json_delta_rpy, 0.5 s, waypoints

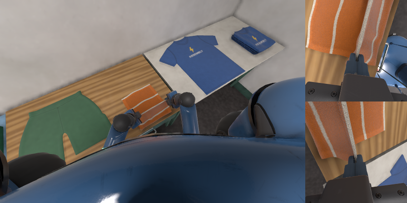R 389 -177 310, 49 17 -85, 80 29 52, 5. L 309 35 311, 36 -24 -90, -88 -42 -24, 5. Base. Camera 90 -13 959, 42 -9 -90, -20 -98 0

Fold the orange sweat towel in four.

{"right": {"position": {"x": 49.2, "y": 22.1, "z": 1.1}, "rotation": {"roll": -2.2, "pitch": 5.9, "yaw": 0.0}, "grip": 0.00}, "left": {"position": {"x": 47.0, "y": 22.0, "z": 0.1}, "rotation": {"roll": -1.3, "pitch": 1.0, "yaw": -0.5}, "grip": 0.00}, "base": {"forward": 0.2, "left": -0.1, "turn_left": 0.0}}
